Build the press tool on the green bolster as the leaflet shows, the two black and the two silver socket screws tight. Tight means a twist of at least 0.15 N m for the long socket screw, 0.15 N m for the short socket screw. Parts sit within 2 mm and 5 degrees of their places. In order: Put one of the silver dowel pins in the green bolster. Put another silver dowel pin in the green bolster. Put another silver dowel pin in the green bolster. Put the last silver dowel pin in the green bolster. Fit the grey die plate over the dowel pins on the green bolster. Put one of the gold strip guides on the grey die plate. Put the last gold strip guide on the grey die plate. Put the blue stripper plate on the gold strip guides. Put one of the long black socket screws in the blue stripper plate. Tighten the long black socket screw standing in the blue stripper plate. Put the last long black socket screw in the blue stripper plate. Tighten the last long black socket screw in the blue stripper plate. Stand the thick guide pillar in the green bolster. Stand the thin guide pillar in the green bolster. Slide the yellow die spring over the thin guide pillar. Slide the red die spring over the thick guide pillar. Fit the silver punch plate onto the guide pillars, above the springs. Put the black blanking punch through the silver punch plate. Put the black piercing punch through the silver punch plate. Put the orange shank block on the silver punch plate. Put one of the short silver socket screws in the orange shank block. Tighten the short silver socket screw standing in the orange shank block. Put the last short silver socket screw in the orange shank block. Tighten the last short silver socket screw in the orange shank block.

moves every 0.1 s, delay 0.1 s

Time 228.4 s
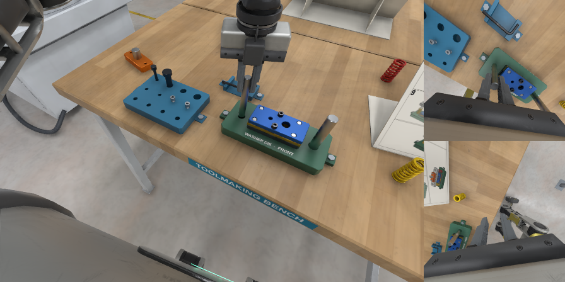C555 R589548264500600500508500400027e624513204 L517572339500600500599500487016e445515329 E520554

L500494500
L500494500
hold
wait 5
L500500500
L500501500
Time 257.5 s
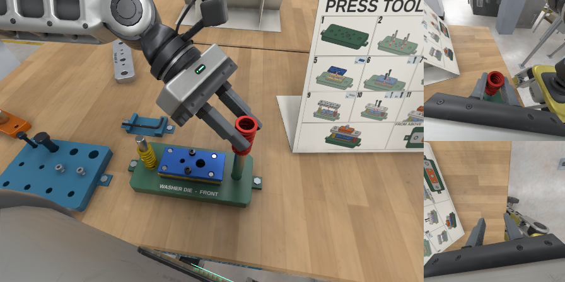C555 R589548264500600500508500400041e624514204 L513559297571554455446500416030e402523315 E520554

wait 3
L500495500500500499500
L501493500499500499500
L501500500
L500508500
L500508500
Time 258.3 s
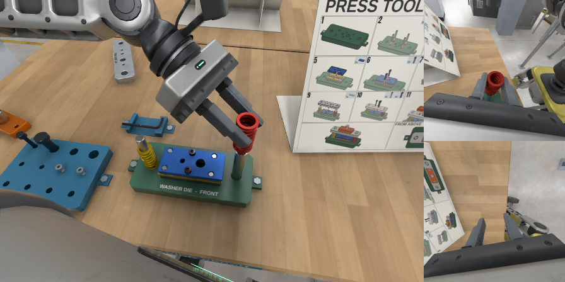C555 R589548264500600500508500400041e624514204 L513557297571554454446500416030e402523315 E520554

hold
hold
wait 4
L500501500
L500502499
L500503499
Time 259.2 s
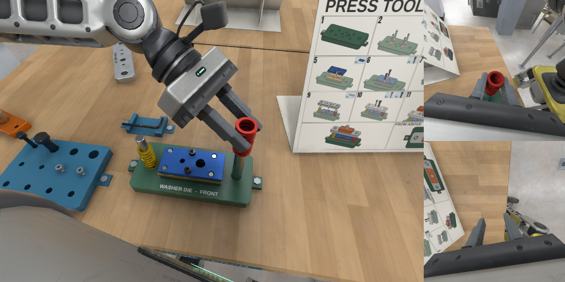C555 R589548264500600500508500400041e624514204 L513560297571554454446500416030e402524315 E520554

L500504500
L500504500
L500504500
L500505500
L500505500
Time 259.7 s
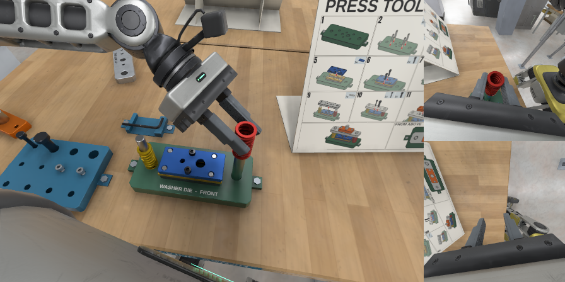C555 R589548264500600500508500400041e624514204 L513562296571553454446500416030e403525315 E520554

L500503500
hold
hold
L500501500
L500507500
L500514500
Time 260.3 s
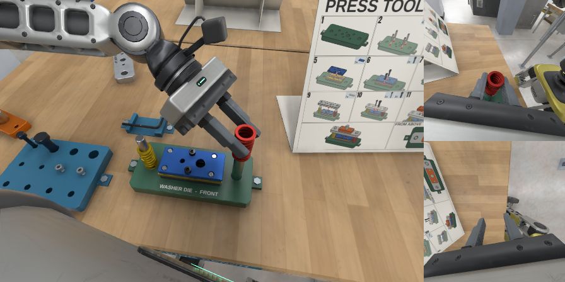C555 R589548264500600500508500400041e624514204 L513563296571554454446500416030e403525316 E520554

L499520500
L500523500
L500525500
L500525500
L500523500
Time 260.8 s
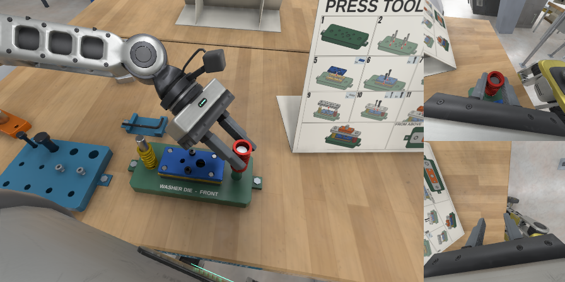C555 R589548264500600500508500400041e624514204 L513574297571553454446500416030e404530316 E520554

L500520500
L499515500
L499510500
L500505500
hold
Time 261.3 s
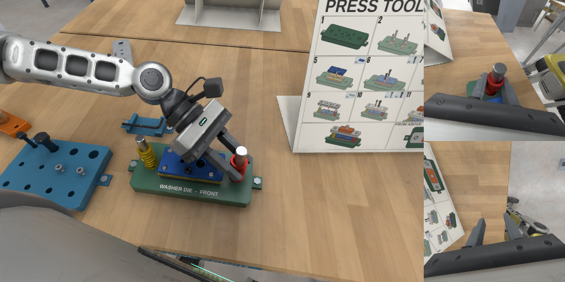C555 R589548264500600500508500400041e624514204 L513583297571553454446500416030e405535316 E520554

hold
L500501500500500500514
L500500500
hold
hold
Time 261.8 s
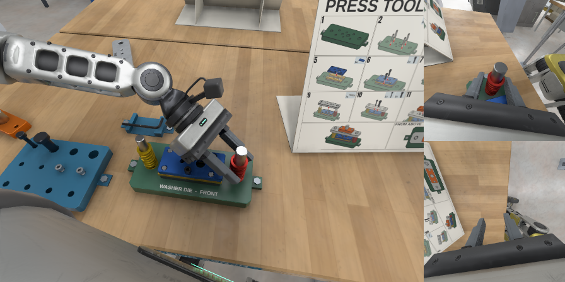C555 R589548264500600500508500400041e624514204 L513584296571553454446500416044e405535316 E520554

hold
L500487500
L499474501501500500506
L493465507502502503500
L486464516503504506509
L475479530506506508500
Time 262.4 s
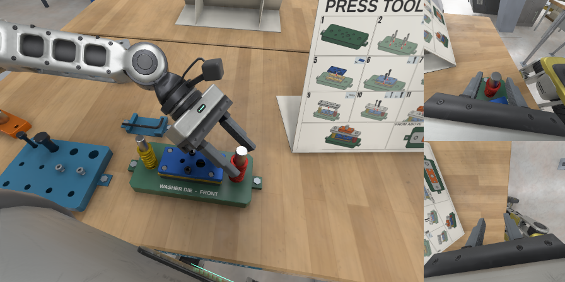C555 R589548264500600500508500400041e624514204 L512574298570555454445500416050e403530316 E520554

L466496542507507509509
Re500500500 L461504548508508510500e496491497
L459506549509509511509e500491500
L459507548510509512500e503492502
L459508549511509512505e507493505
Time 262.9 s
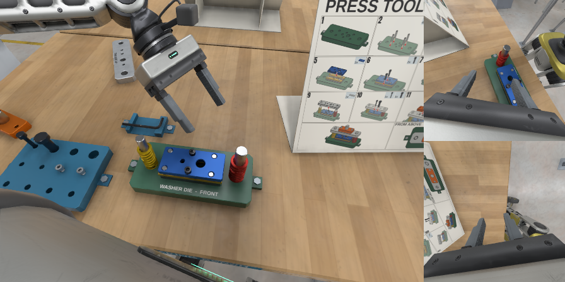C555 R589548264500600500508500400041e624514204 L494570319553572455434501425077e400524313 E520554

L459508550512510512500e508494506
L459507550512510512500e510493507
L459507550513510512500
L459507551514510511500
L459506552514510511500
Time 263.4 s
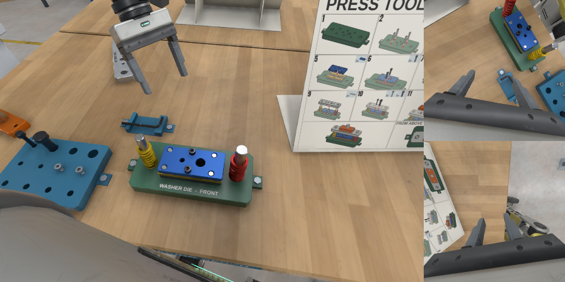C555 R589547264500600500508500400041e624514204 L472572346528589465422501437082e403520316 E520554

L459506552514510510500
L460506552515510509500e510496507
L460506552515510509500e511495507
L460506552515510509500
L460506552515509508500
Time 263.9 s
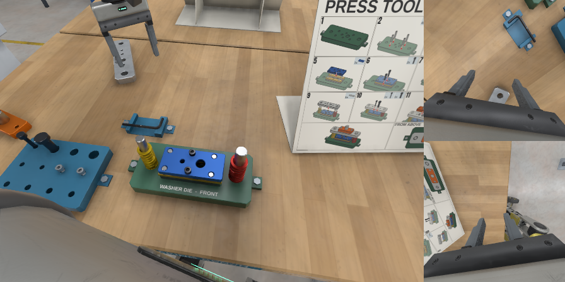C555 R589548264500600500508500400041e624514204 L448575377507599489411501454082e410519320 E520554

L460505552514509507500
L461506551513508506500
L468515543512507505500
L476523532510506504500
L486525519507504503500
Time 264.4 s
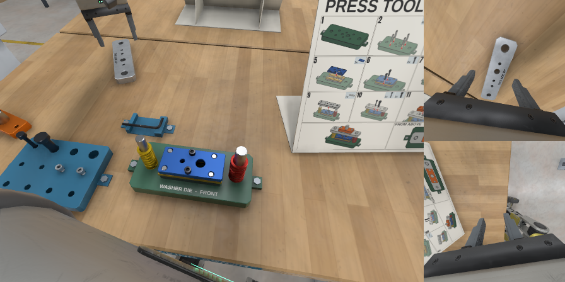C555 R589548264500600500508500400041e624514204 L430579400498599510406501466082e418522324 E520554

L495522508504502502500
L500515503
L500507501
hold
L500501500
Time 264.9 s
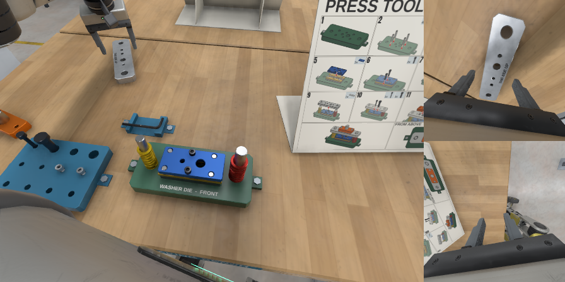C555 R589548264500600500508500400041e624514204 L427588405495599516405501470082e420526325 E520554

hold
hold
L500509500
L499517500
L499518499
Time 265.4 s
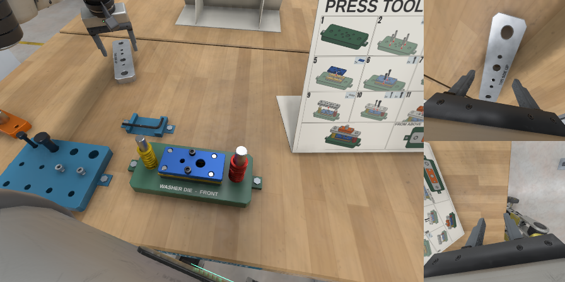C555 R589548264500600500508500400041e624514204 L426591405495599516405500470082e420527325 E520554

L499514499
L499511499500500501500
L500509501
L500506502
L500504501
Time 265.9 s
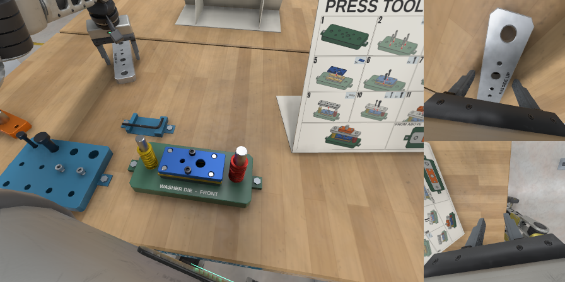C555 R589548264500600500508500400041e624514204 L426597405494599516405500470082e421531325 E520554

hold
hold
hold
L500499501500500500460
L499499501500500499460
L500499501500500499460
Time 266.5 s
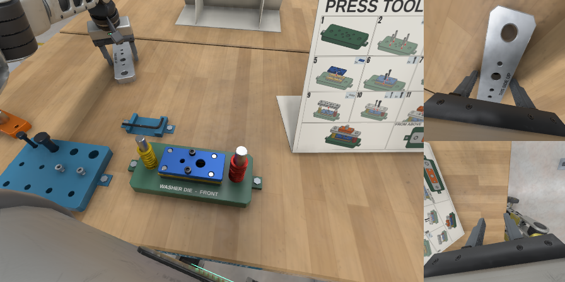C555 R589548264500600500508500400041e624514204 L426598406495599516405500470058e423532326 E520554

L500500500500500500490
L500500500500500500490
L500500500500500500490
hold
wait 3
L500488500e498489501
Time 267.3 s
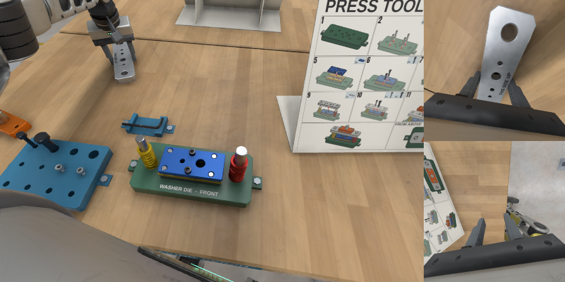C555 R589548264500600500508500400041e624514204 L426598406495599516405500470058e423532326 E520554

L501475498500499499500e492483499
L507464490500495499500e478479493
L514463479500492500500e470476486
L519470467500491501500
L524477460500489500500
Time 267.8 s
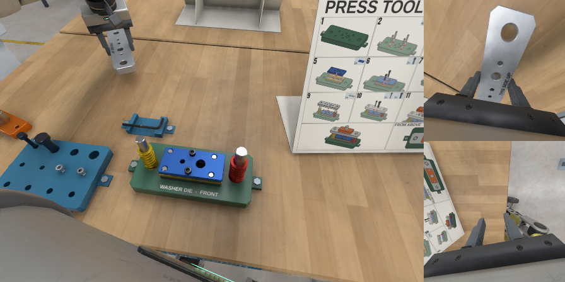C555 R589549264500600500508500400041e624515204 L430585399493599515407500462058e415524323 E520554

L527484454500488499500
L530484453500487499500
L530484452500486500500e487490489
L530483452500485500500
L530484451499485499500
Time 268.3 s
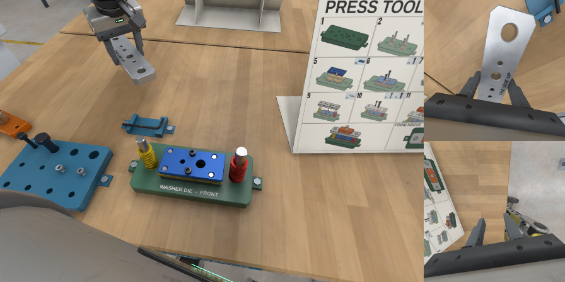C555 R589548264500600500508500400041e624514204 L445576374490598514420500441058e402517314 E520554

L531483451499485499500
L530484451499484500500
L530484452500484500500
L530484451500485500500e509489505
L530484451500485500500e513486507
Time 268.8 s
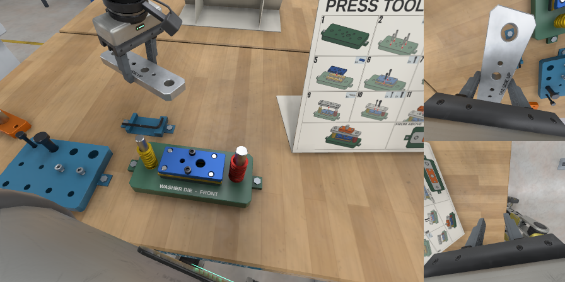C555 R589548264500600500508500400041e624514204 L462568345486599510443500418058e402513314 E520554

L531484451499485499500e517486509
L531484451499485499500e523486511
L531484451500486500500e526483512
L531484451500487500500e531476510
L526487459499491500500e530455498
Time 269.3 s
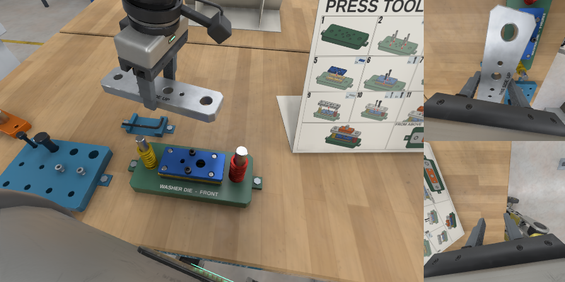C555 R589548264500600500508500400041e624514204 L476561321484599507465501406058e411507318 E520554

L517492474499494500500e525438482
L510494484500495500500e521440474
L509494486500496500500e520452475
L510494486500496500500e521461477
L510494486500496500500e521467477
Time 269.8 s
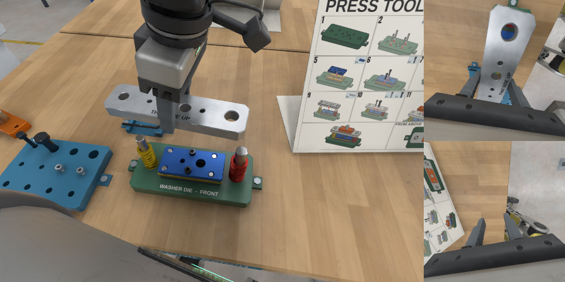C555 R589548264500600500508500400041e624514204 L484558309484599504476500403058e425480311 E520554

L509499486500496500500e523470476
L509510485500496500500e531472475
L507518488500496500500e535477478
L503519494500497500500e528487487
L501514499e517495495
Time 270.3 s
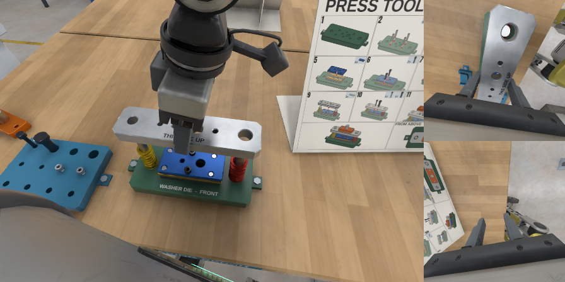C555 R589548264500600500508500400041e624514204 L488563302483599503483500401058e440465298 E520554

L500506500
hold
hold
hold
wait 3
L500492500
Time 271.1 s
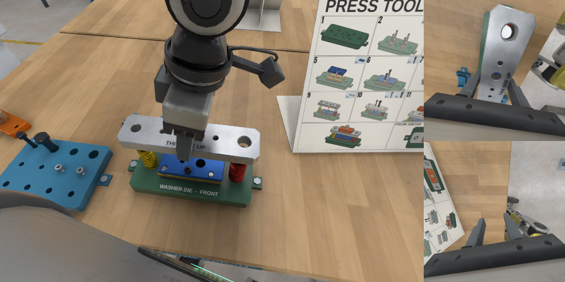C555 R589548264500600500508500400041e624514204 L488566302483599503484500401058e445463297 E520554

L501487501
L501496500500500501500
L500507500
L500508500
hold
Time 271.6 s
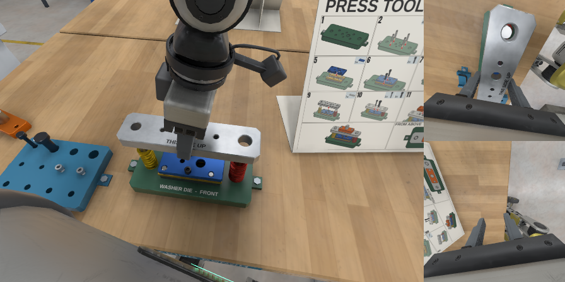C555 R589548264500600500508500400041e624514204 L488566302483598503484500401058e445463297 E520554

hold
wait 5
L501500500501500499500
L501501500
L500503500
L500503500
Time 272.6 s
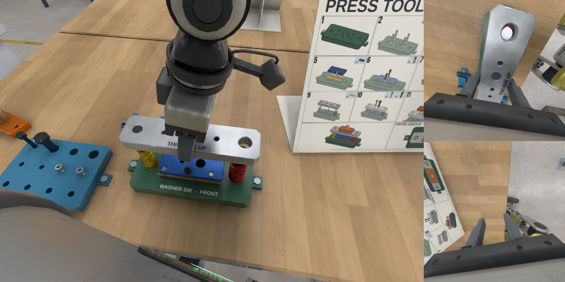C555 R589548264500600500508500400041e624514204 L489567302484599503484501401058e446464298 E520554

L500503500
L501504499
L501505499
L500505500
L500504500500500500500
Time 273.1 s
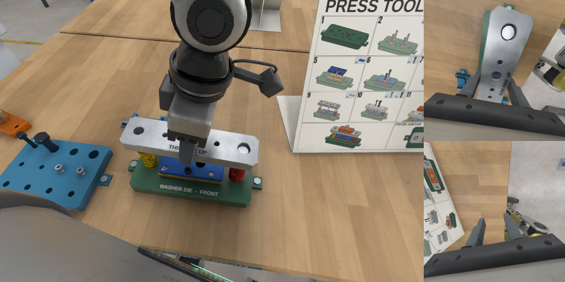C555 R589548264500600500508500400041e624514204 L489570302483598504484501401058e449464298 E520554

L500504500
L500504500
L500504500
L500503500
L501503500
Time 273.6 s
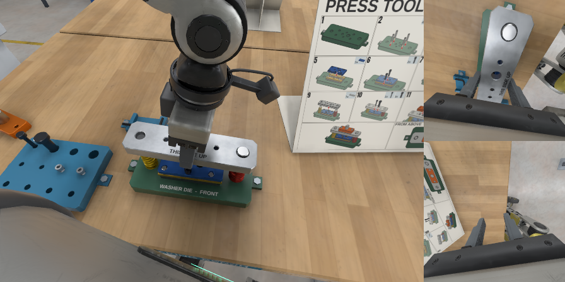C555 R589548264500600500508500400041e624514204 L489573302483599503484501401058e452464297 E520554

L501504500
L501504500
L500505500
L500498500500500500500
hold
